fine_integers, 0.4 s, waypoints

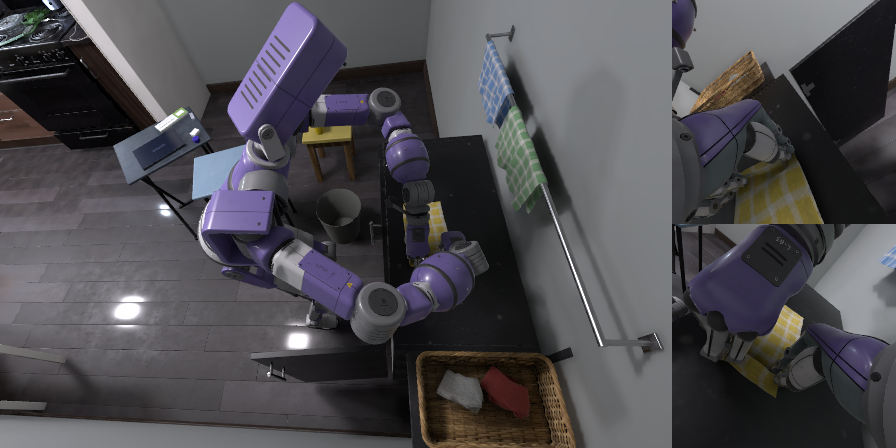R 539 -104 823, 0 -1 -100, 1 100 -1, 0, tips 17 41 124, 27 49 125, 4 46 125, -13 47 122. L 436 -107 822, -1 -1 -100, 1 100 -1, 0, tips 12 -43 125, 22 -46 124, 4 -51 126, -13 -47 122. Base. Camera 349 -537 1750, -14 52 -84, 99 3 -15
53860,-10381,82265,85,31368,-184,0,1726,4058,12437,2665,4856,12517,402,4554,12480,-1273,4663,12180,43606,-10744,82227,-92,-31356,160,0,1230,-4261,12495,2152,-4571,12411,439,-5127,12630,-1276,-4711,12152,0,0,0

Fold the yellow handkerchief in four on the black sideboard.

53932,-8513,85572,85,31368,-1008,0,1745,6176,11511,1989,3627,11962,471,4139,12253,-1272,4735,12178,43625,-8970,85543,-79,-31337,1040,0,1693,-6689,11485,1961,-3545,11971,464,-4348,12278,-1264,-4707,12110,7,3,1
